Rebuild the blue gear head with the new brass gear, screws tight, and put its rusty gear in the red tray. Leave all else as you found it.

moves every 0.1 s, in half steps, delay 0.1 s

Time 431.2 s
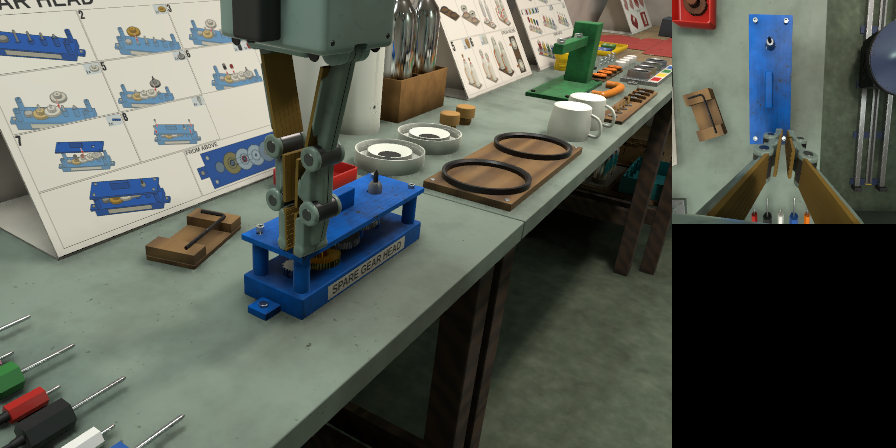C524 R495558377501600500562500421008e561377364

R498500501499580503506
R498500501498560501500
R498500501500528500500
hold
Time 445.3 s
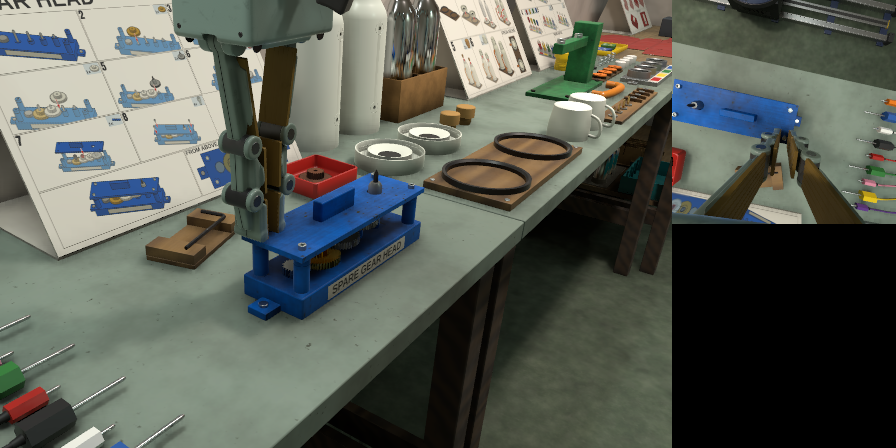C524 R484558385500600500447500415009e558383369

hold
hold
R500500500500500500497
hold
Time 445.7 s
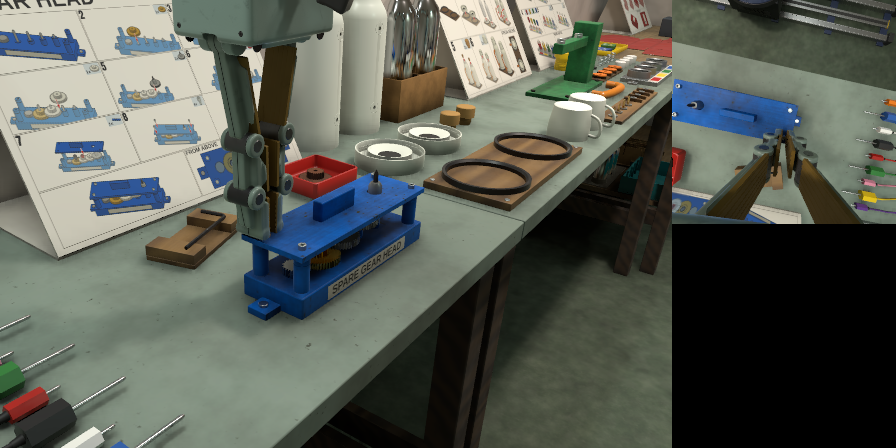C524 R484558385500600500447500415007e558383369

hold
R500500500500534500500
R500500500500568500500
R500500500500582500500
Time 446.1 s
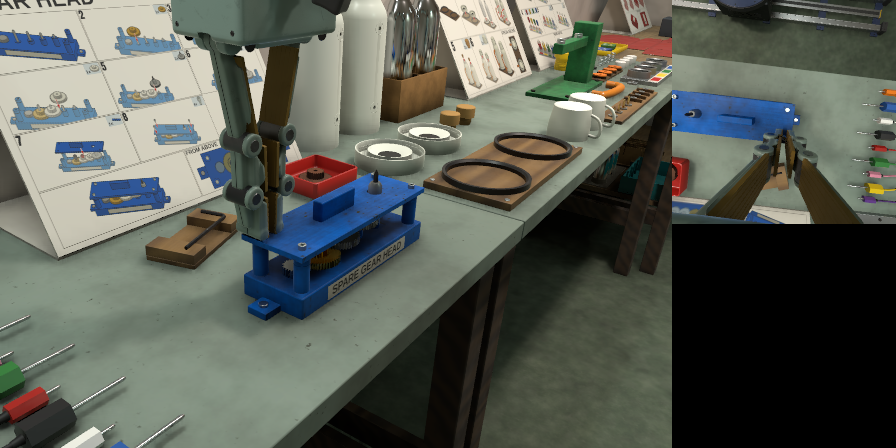C524 R484558385500600500428500431007e558383369

R500500500500582500500
R500500500500582500500
R500500500498580501500
R500500500498580501500
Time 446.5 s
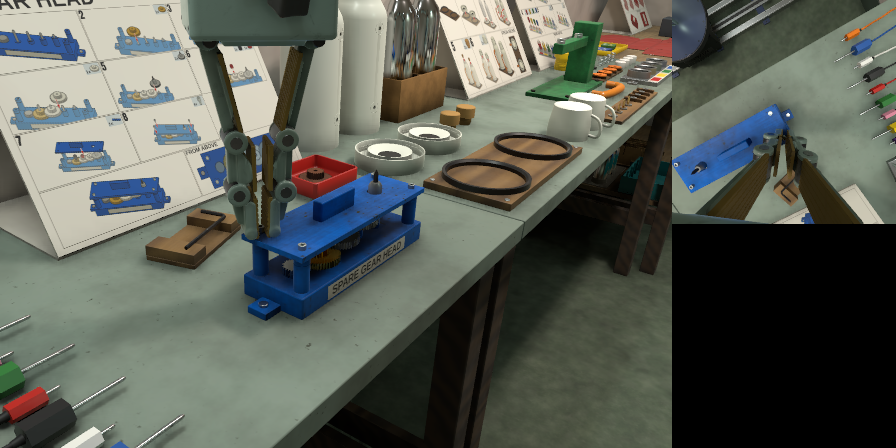C524 R484558385500600500401500486007e558383369

R500500500500580500500
R500500500502582499500
R500500500500580500500
R500500500498580501500
